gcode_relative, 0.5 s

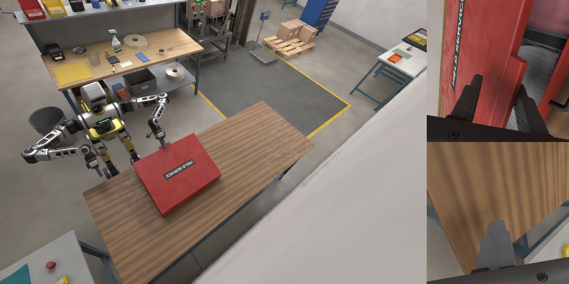R 458 -198 147, 64 -1 -76, 76 -1 64, 0. L 531 278 207, 72 0 -69, -69 0 -72, 39. Base. Camera 1347 -109 1512, -39 45 -80, 62 77 13

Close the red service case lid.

T2 G91 G1 X-8.6 Y0.1 Z-36.4 A0.0 B-0.2 C0.1 S44.1
